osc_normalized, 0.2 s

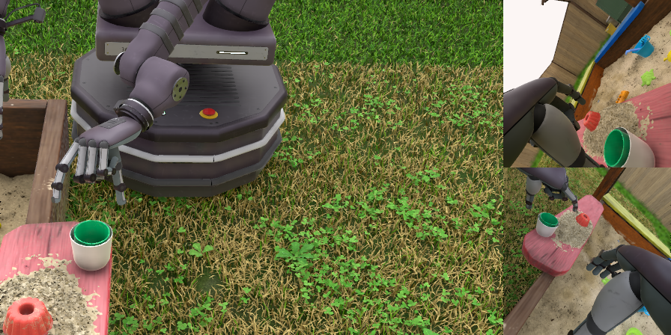R 592 -387 468, 0 0 -100, 100 0 0, 114, tips 15 -24 137, 21 109 141, 4 109 141, -13 110 136, -28 111 118. L 802 -211 429, 51 -15 -85, -45 79 -42, 81, tips 15 24 137, 15 -109 141, 7 -35 80, -9 -32 70, -22 -32 62. Camera 1827 -152 1204, -81 17 -56, 14 99 10

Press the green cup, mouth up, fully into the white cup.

[0.000, 0.000, 0.000, 0.000, 0.000, 0.000, -1.00, 0.000, 0.000, 0.000, 0.000, 0.000, 0.000, 0.000, 0.000, 0.000, 0.000, 0.000, 0.000, 0.000, 0.000, 0.000, 0.000, 0.000, 0.000, 0.000, 0.000, 0.000, -0.43, 0.000, 0.000, 0.000, 0.000, 0.000, 0.000, 0.000, 0.000, 0.000, 0.000, 0.000, 0.000, 0.000, 0.000, 0.000]
